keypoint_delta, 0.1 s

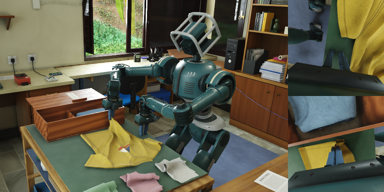R -172 668 1554, -11 98 15, 82 1 57, 2. L 20 740 1506, -6 100 8, -82 0 -57, 19. Base. Camera 764, 1 32 95, 100 -3 0

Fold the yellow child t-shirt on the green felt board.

R491508493502499503495499498 L500510499502500504495500498 B500500500
